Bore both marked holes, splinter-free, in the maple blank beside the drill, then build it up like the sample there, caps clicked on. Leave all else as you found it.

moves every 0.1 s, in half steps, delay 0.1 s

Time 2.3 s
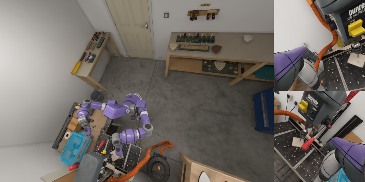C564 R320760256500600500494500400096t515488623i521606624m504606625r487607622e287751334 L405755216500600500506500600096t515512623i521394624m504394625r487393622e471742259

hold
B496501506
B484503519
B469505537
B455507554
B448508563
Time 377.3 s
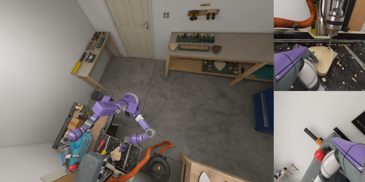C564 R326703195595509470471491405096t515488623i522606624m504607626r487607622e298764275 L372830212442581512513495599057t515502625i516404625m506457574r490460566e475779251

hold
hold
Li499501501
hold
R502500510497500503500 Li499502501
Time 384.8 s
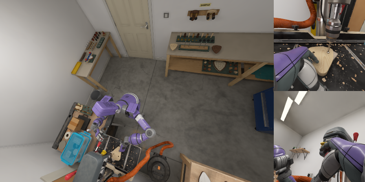C564 R342782240577536448520408467096t515488623i521605624m504607625r488602623e293850311 L372830212442581511513496599057t515502625i515405626m506457574r490460566e475779251

R498524492503502503500r499493502
R498526492503502503500r499493502 Li499502500
R498526490503502503500r499493502
R499526488r499493502
R499526488505502503500r499492501
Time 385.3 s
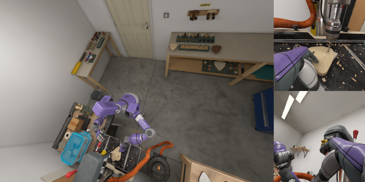C564 R342786239575538446522408467096t515488623i521605624m504607625r488605622e293851313 L372830212442581511513496599057t515502625i515404625m506457574r490460566e475779251

R497528488505502503500r499492501
R497526486505502503500r498492502
R497526486505502503500
R497526486 Li498503500
R497528484505502503500
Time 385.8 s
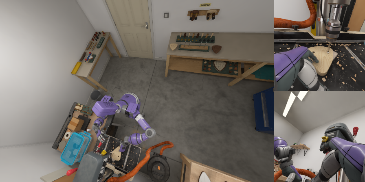C564 R341791237573540445525409467096t515488623i521605624m504607625r489608621e294852315 L372830212442581512513495599057t515502625i515404625m506457574r490460566e475779251

R496528482r497489503
R496528482507502503500
R498526482507502503500 Li499504500
R496526482507502503500
R496526482507502503500
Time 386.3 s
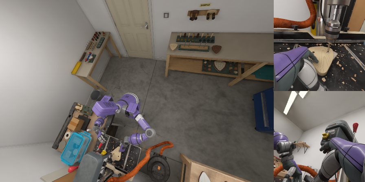C564 R340796235571542444527410466096t515488623i521605624m504607625r489608621e295853316 L372830212442581512513496599057t515502625i514404625m506457574r490460566e475779251

R496526480507502503500r496489504
R496528480507504503500 Li499502501
R496528480
R493526479506502501500 Li500502501
R493526479507502503500r496488503e507502496
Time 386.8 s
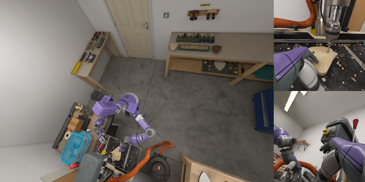C564 R340800232569544442529411466096t515488623i521605624m504607625r488608621e296854317 L372830212442581511513496599056t515502625i515405626m506457574r490460566e475779251

R493526479507502503500
R493526477507502503500
R493526477
R493526477509502502500 Li499501500
R493526477509504502500
